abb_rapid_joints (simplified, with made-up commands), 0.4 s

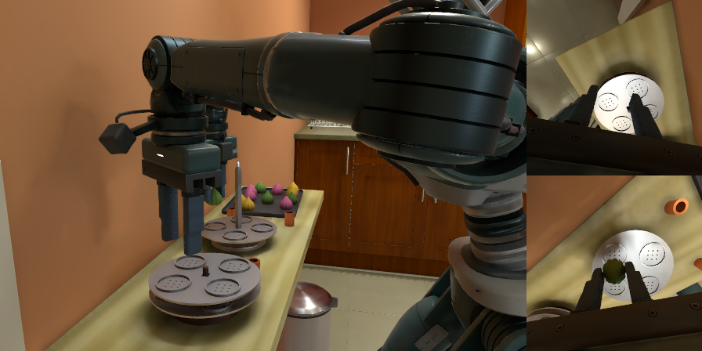R joints 99 7 -100 73 -78 84 -93, 501 11 965, -1 0 -100, -38 -92 0, 32. L joints 110 73 -102 110 -83 93 -88, 408 358 1004, 2 0 -100, 82 -57 2, 46. Torso joints 380. Base. Camera 188 800 1188, 24 -95 -21, -97 -25 1
T_ROB_R: MoveAbsJ [99.2,7.4,-100.4,73.2,-77.9,84.3,-93.2], v10, fine, tool0;
T_ROB_R: g_MoveTo 31.6;
T_ROB_L: MoveAbsJ [109.7,73.4,-102.2,110.3,-83.0,93.4,-88.4], v10, fine, tool0;
T_ROB_L: g_MoveTo 46.3;
Set_torso [379.7];
Set_base [0.0,0.0,0.0];

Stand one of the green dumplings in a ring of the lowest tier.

T_ROB_R: MoveAbsJ [94.8,7.0,-102.7,72.7,-81.1,80.2,-93.1], v150, fine, tool0;
T_ROB_R: g_MoveTo 30.3;
